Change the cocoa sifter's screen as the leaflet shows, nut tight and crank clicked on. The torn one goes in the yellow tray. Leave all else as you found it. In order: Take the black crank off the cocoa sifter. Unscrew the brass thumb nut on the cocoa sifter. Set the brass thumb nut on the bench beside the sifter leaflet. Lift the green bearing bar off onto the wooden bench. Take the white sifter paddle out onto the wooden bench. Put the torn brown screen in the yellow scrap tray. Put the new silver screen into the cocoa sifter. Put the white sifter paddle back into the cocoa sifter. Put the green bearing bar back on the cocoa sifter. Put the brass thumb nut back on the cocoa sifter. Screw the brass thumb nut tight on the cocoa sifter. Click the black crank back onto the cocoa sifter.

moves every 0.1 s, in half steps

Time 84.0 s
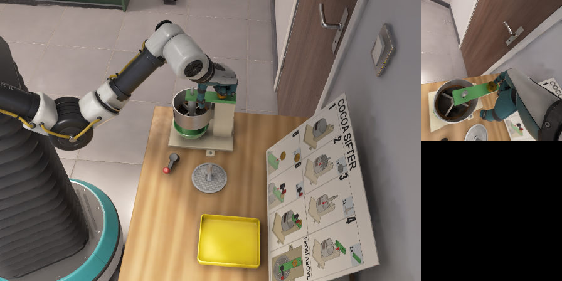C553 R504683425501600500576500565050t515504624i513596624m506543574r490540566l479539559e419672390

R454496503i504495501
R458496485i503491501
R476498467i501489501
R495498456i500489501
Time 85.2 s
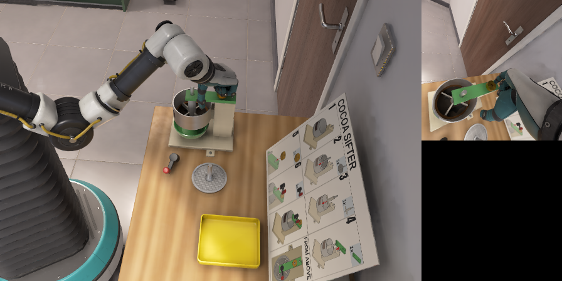C553 R504682424501600500576500565051t515504624i513596624m506543574r490540566l479539559e419672390

R453496508
R458496485i503494501
R476496465i501493501
R497498458i499491501
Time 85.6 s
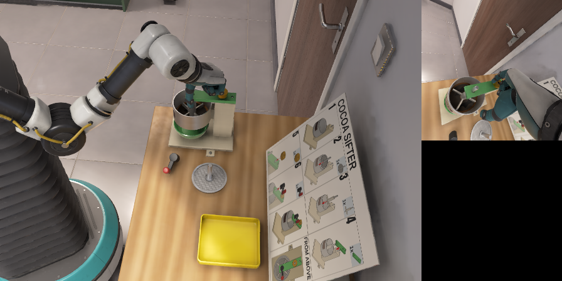C553 R497682422501600500575499566049t515504624i520594625m506543574r490540566l479539559e416676388

R518498462i499492501
R533498472i495494500
R538498496i496501500
R532496518i497502500
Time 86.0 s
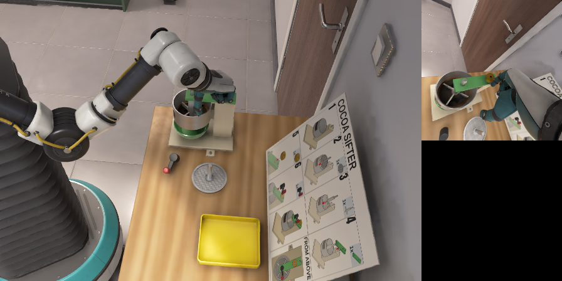C553 R504682418500600500575500566045t515504624i515584626m506543574r490540566l479539559e419673383

R514496537i498504500
R497494543i499506499
R476496539i501507499
R462496533i503503500
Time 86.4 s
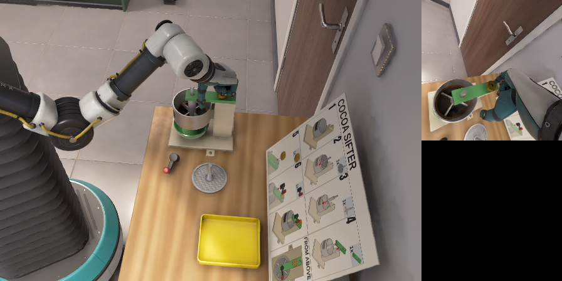C553 R504682424501600500576500565050t515504624i512596624m506543574r490540566l479539559e420672390

R463496527
R480496520i503493502
R524498515i502493501
R566502510i500497500
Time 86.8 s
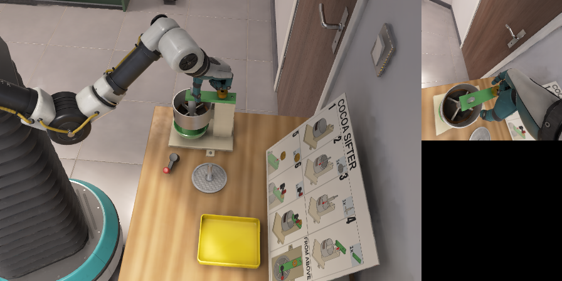C553 R504682429501600500576500566047t515504624i516589626m506543574r490540566l479539559e418672394

R561502505
Ri499501500
hold
hold
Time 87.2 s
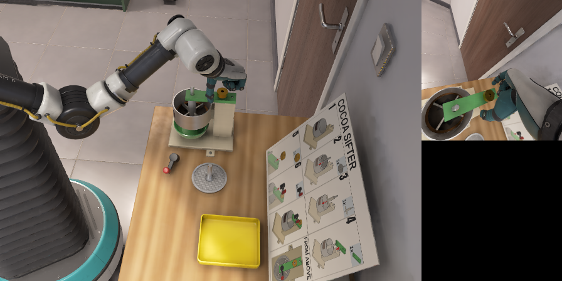C553 R510683429500600500575500566047t515504624i515590626m506543574r490540566l479539559e423668395

hold
hold
R487498489
R474496481
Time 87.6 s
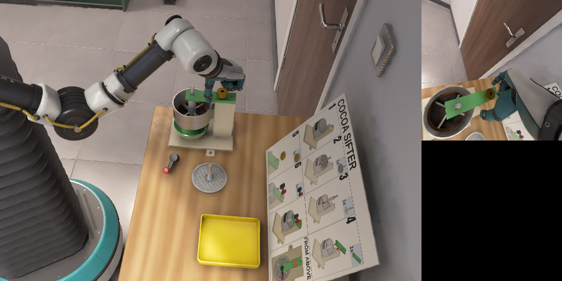C553 R508683428501600500576500566047t515504624i515590626m506543574r490540566l479539559e422668394

R455496481
R446494490
R448496490
R459496481500500502500i501494500
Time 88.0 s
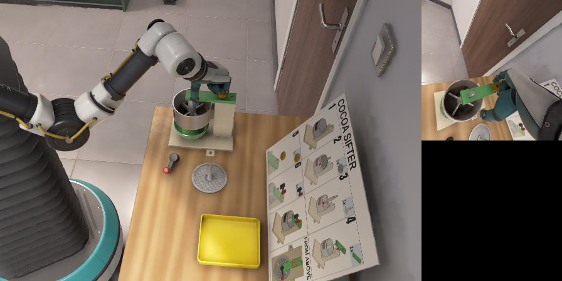C553 R500683425501600500575499566051t515504624i516598624m506543574r490540566l479539559e417674391

R478496468i500489501
R499496458i499488501
R522498461i498490501
R537500470i494494500
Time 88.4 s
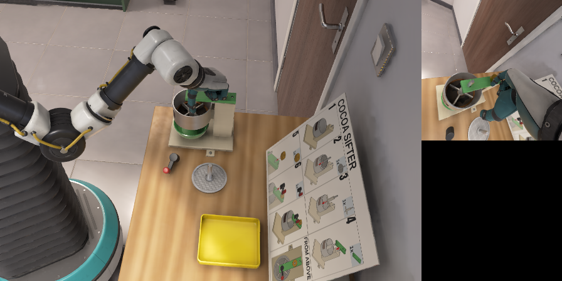C553 R500682418501600500575499566044t515504624i517583626m506543574r490540566l479539559e417675384

R540498497i496501500
R531496523i497504500
R513494539i500505500
R493494541
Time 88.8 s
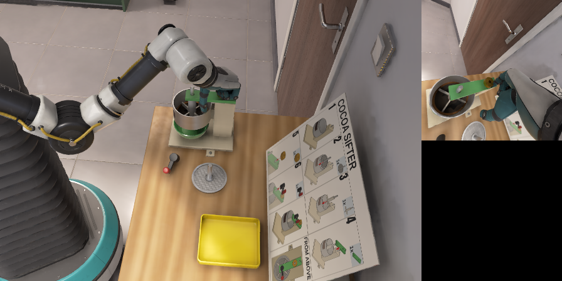C553 R506683421500600500576500565045t515504624i512585626m506543574r490540566l479539559e421671387

R474494535i503505499
R461496525i504500500
R456496503i504496501
R462496482i503492501
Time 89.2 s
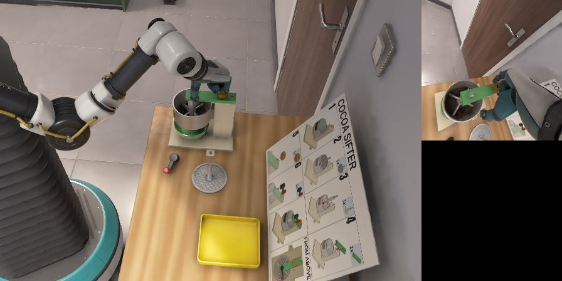C553 R500682425501600500576499565051t515504624i516597624m506543574r490540566l479539559e417674391

R478498464i501490501
R497500458i499489501
R520498461i498491501
R535498472i496496500
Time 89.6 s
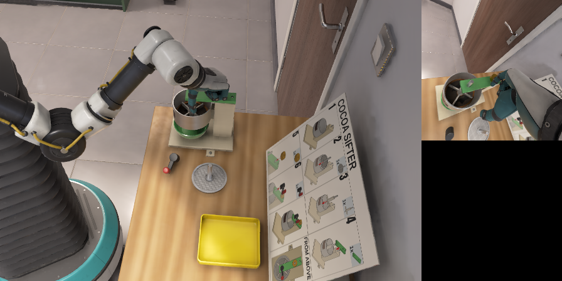C553 R500682418500600500575499566044t515504624i517583626m506543574r490540566l479539559e417675384

R536498500i498502500
R531498525i498504500
R533498555i499505500
R535500572i500506500
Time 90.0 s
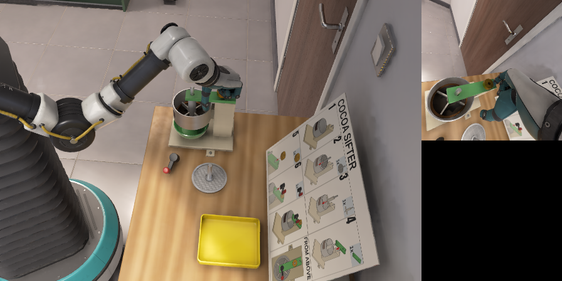C553 R508683424500600500576500565046t515504624i515588626m506543574r490540566l479539559e422671388

R523500558
R509498525i500501500
hold
hold
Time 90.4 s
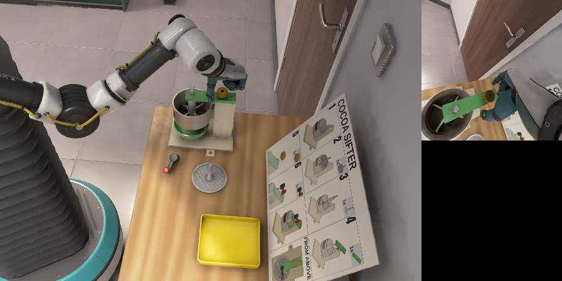C553 R510683429500600500576500566047t515504624i515590626m506543574r490540566l479539559e423667395

hold
hold
hold
R494496503
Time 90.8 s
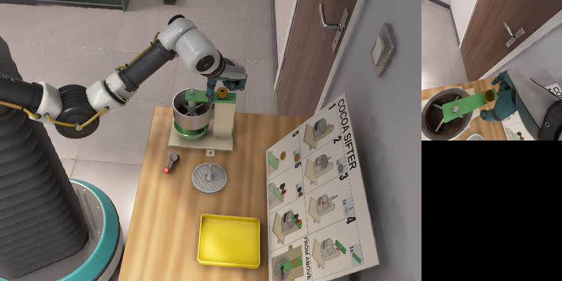C553 R510683429500600500576500566047t515504624i515590626m506543574r490540566l479539559e423667395

hold
hold
hold
Rt500507500i500496500
Rt500513500i500490500
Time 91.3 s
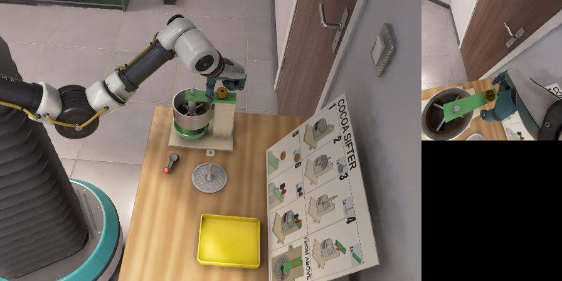C553 R510683429500600500576500566045t515506624i515589626m506543574r490540566l479539559e423668395

Rt500512500i500490500
Rt500511500i500490500
Rt500509500i500488500
Rt500508500i500487500
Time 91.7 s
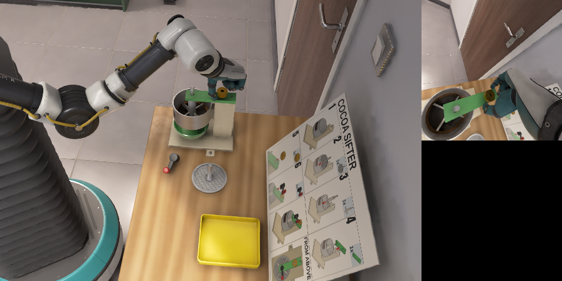C553 R510683429500600500576500566024t515520624i515575626m506543574r490540566l479539559e423668395

Rt500508500i500493500
Rt500502500i500493499
Rt500503500
Rt500502499i501494499
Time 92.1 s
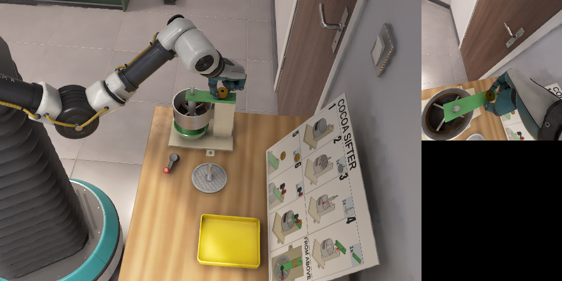C553 R510683429500600500576500566015t515525625i515566625m507543574r490540566l479539559e423668395

Rt501509498i502490498m500500498r500500498l500500498
Rt501515496i502485496m500500497r500500497
R496496502500496500500i502485495m500500497r500500497l501500497
R496496502500472500500t502516496i502485495m500500497r500500497
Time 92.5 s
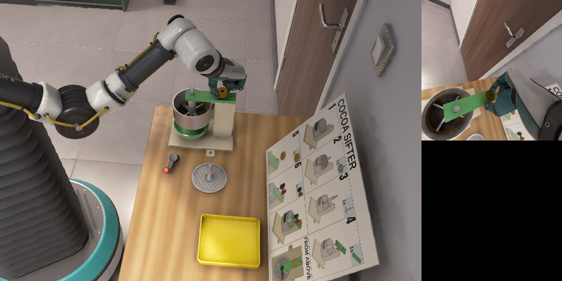C553 R510683429500600500575500566012t515526624i515564625m507543571r490540563l479539557e423668395

R496494500500448500500m500500497r500500497l501500498
R498492500500432500500m500500497r500500497l500500498
R498492500500430500500m500500497r500500497l500500498
R498488500502432500500
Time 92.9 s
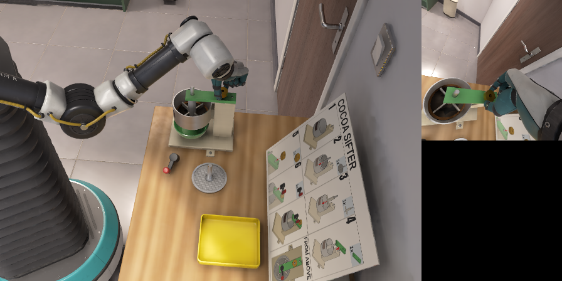C553 R510683429500600500542500591012t515527624i515564625m507544568r491540560l479540554e429661391

R496484500502442500500m500500497r500501497l500501498
R496470500500464500500
R498462496m500500497l500501498
R502466480500504500500
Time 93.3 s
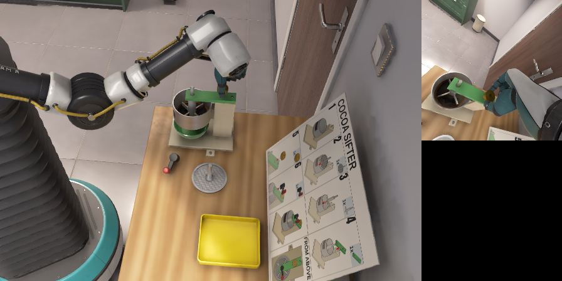C553 R510679429500600500516500599012t515527624i515564625m507544564r491541557l479541552e435654391

R509482457500514500500m500501498r499501499l500501499
R516510432500524500500
R522532415500532500500
R522548411500538500500r500502499
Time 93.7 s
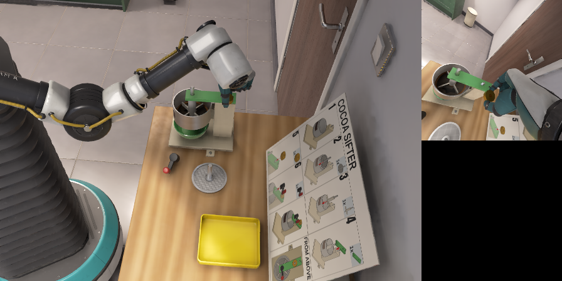C553 R514680417500600500530500595013t515527624i515564625m507545563r490541556l478542551e435656382

R520548417500540498500
R517548425500540498500
R516548430500540498500
R516552432500540500500
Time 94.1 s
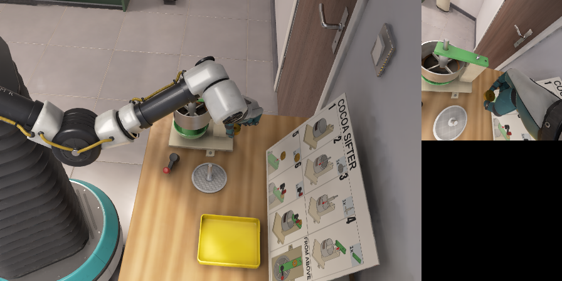C553 R518690401500600500555500583013t515527624i515564625m507545563r490543556l478542551e430662371

R516554434500540500500
R517558436500540500500
R517562436500540498500
R515572438500538498500
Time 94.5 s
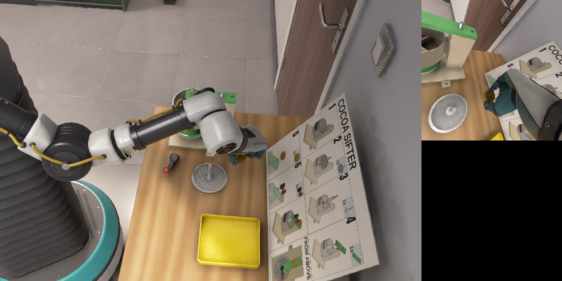C553 R523703388500600501576500565013t515527624i515564625m507545563r490543556l478542551e427665365

R511578442498538498500
R507578457498532500500
R503568475500522500500
R501552492500514498500
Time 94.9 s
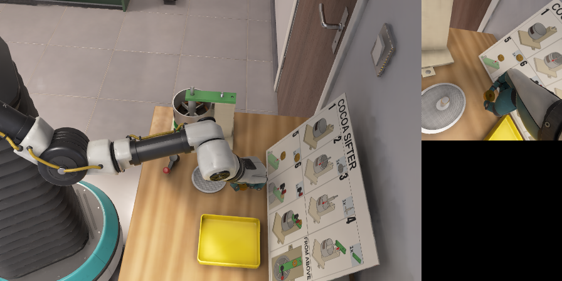C553 R525717379499600500588500548013t515527624i515564625m507545563r490543556l478542551e425667365

R500538498
R498526502
R498514500
R496506502
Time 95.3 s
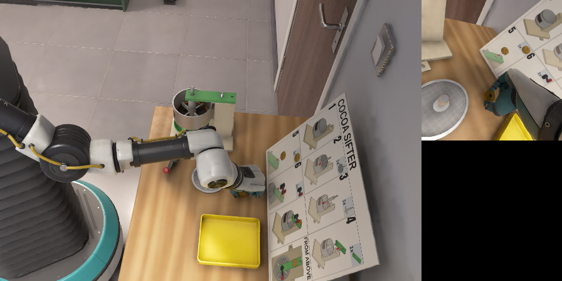C553 R526725378500600500590500544013t515527624i515564625m507545563r490543556l478542551e425667367

hold
hold
Rt502512497i502489497
R496494500500502500500t500504499i500496499
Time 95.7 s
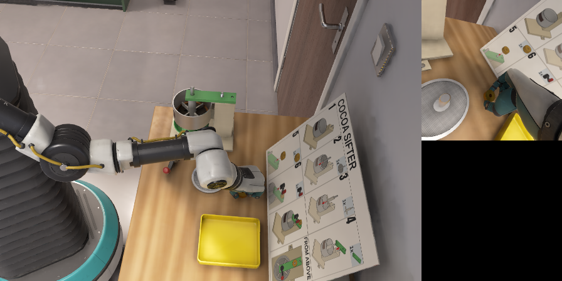C553 R525726378500600500590500544013t515526624i515564625m507545563r490543556l478542551e425667367

Rt500499500i500501500
R498490500t500497500i500503500
R498476500t500495500i500505500
R498456502500498500500t500489500i500512500m500499505r500498504l500499501
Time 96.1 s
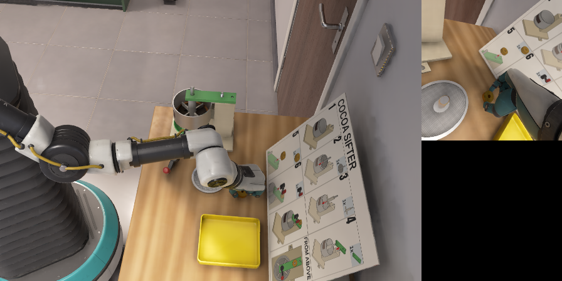C553 R525723378500600500590500544020t515522624i515569625m507545563r490543556l478542551e425668366

R494434503500490500500t500492500i500510500m500498507l501498505
R493414507500480500500t500496500m499499509r500498507l500499504
R488402520500472500500m499500506l500499503
R486398532500466500500m500501504r500500504l500500502
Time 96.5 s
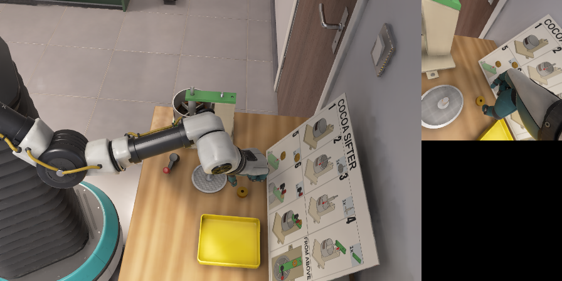C553 R524707380501600500583499556029t515516624i515577625m506543572r490540563l478540556e425666362

R479406547500462500500r500500502
R476416555500460500500r500500502l500500502
R473430560500460502500m500500501r500500502
R471436562500460502500l500500502
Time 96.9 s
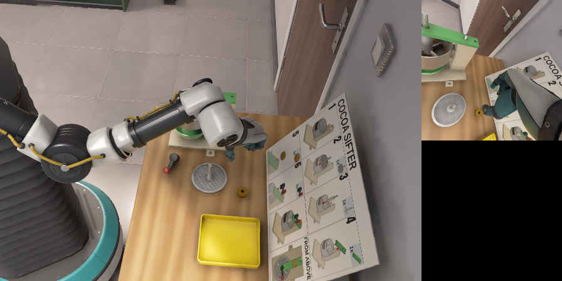C553 R520692391501600500565500576030t515516624i515577625m507544574r490540566l478540558e428663363

R470444568500460500500
R470452570500460500500l501500501
R468454572500460500500
R466456574500462502500l501499501
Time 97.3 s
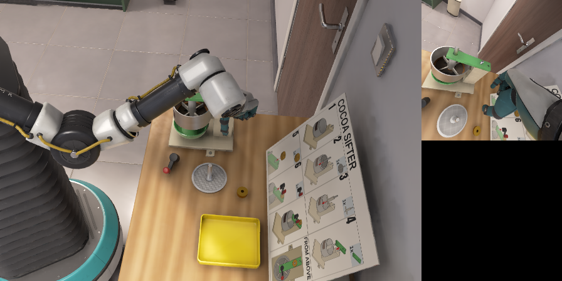C553 R514683405501600500541500591030t515516624i515577625m506544574r490540566l479540559e431660371

R463460581500462502500
R462464585500462500500
R460472591500464500500
R460482587500468500500
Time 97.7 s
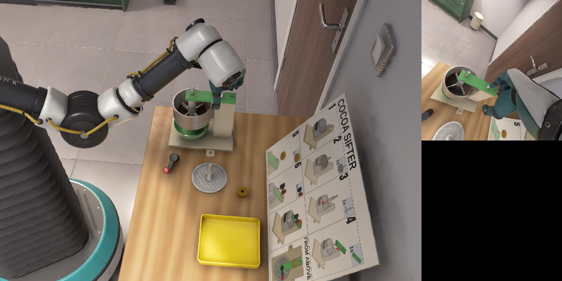C553 R506677422501600500517500599030t515516624i515577625m506544574r490540566l479539560e433658382

R468502570500476502500
R477518545500484500500
R488516520500492500500
hold
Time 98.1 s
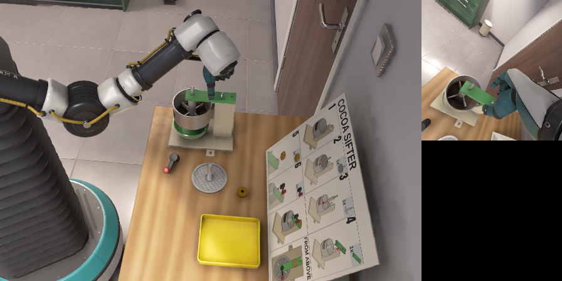C553 R503680430501600500507500600030t515516624i515577625m506544574r490540566l479539560e432659390

hold
R498496502
hold
hold
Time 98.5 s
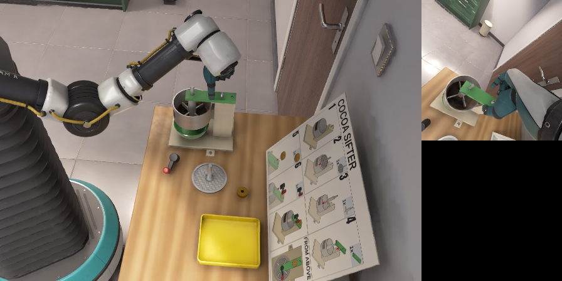C553 R503680430500600500507500600030t515516624i515577625m506544574r490540566l479539560e432659390

Rt500499500i500501500
Rt500493501i502508501m499501511
Rt500483501i505518501m498512533
Rt500477499i506521500m499541547
Rt500479498i506519498m501555537
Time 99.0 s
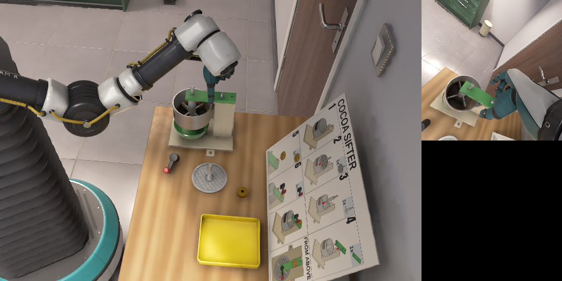C553 R503679430500600500507500600060t515500625i519595626m505556609r490540566l479539560e432659390

Ri504511498m502548517
Rm501527502
hold
hold
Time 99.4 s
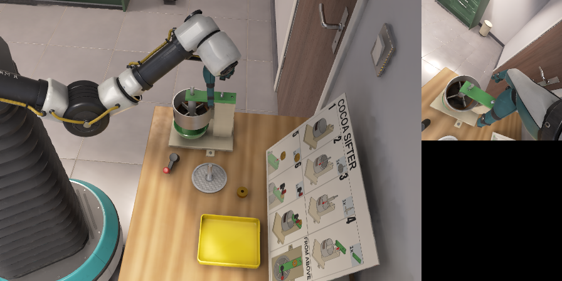C553 R503680430500600500507500600096t515488623i523606624m506605626r490540566l479539560e432659390

hold
R496512500t500517502i500488501m500488500
R496526500
R496536500t500514501i500488500m500488500
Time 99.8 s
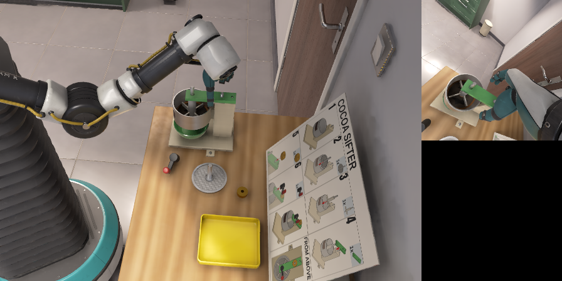C553 R503683430500600500507500600077t515503625i523594626m506595625r490540566l479539560e431660390

R496530500502500500500t500509500i501490500m500488500
R496518500t500510500i500489500m500488500
Rt500510500i500489500m500488500
Rt500501500i500501500m501500500
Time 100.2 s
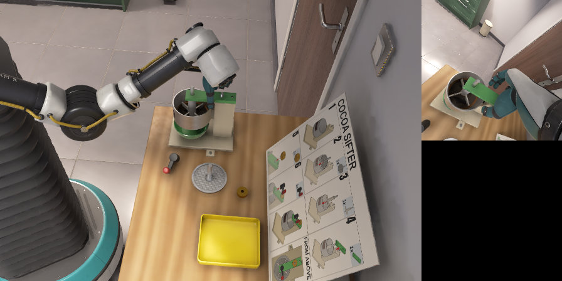C553 R503687430500600501507499600052t515514625i523581626m506581625r490540566l479539560e430661389

Rt500506499i500498500m500497499r500500498l500500498
Rt500502500i500496500m500496500r500499500l500500499
Rt500503500i500495500m500495500r500500501
Rt500501500i500499500m500499500r500500501l500500501
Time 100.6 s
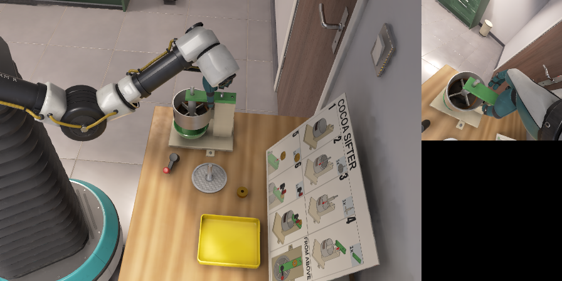C553 R503687430500600501507499600047t515516625i524579626m506578625r490540566l479539559e430661389

R498496500t501508499i500497500m500497500r500501499l500501500
Rt500500499i500499500m500499500r499500500l500500501
Rt500498500
Rr500500501
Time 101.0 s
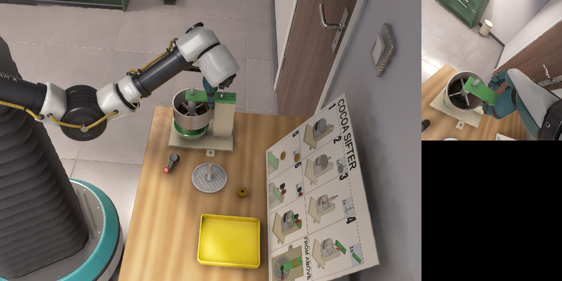C553 R503687429500600501507499600046t515517624i524577626m506577625r490540566l479539560e430661389

hold
R496496500
Rt500512500i500487500m500488500
hold
Rt500503499i500498499m500499499r500500499
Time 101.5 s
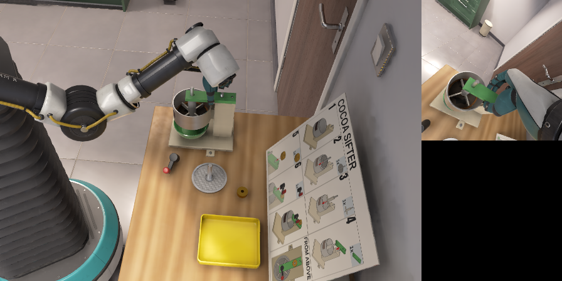C553 R503687430500600501507499600029t515524625i524568626m506569626r490540567l479539560e430661389

Rt501508498i499498498m500498498r500500498l500500498
Rt502517495i499494497m500494497r500500497l501500497
Rt502522494i499489498m500489497r500500497
R498488500i499489498r500500497l501501497
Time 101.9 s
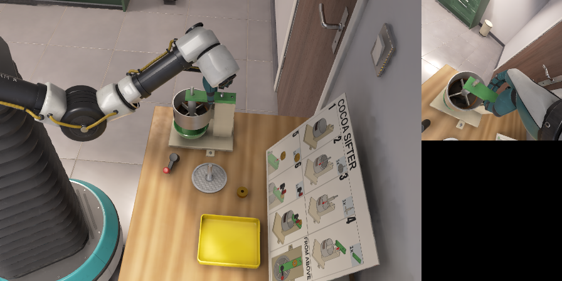C553 R503687429500600501507499600027t516527624i524569625m507569624r490540563l479539557e430661389

R498470500r500500497
R496448500r500500497l500500498
R496430500r500500497l500500498
R493432493l500500498
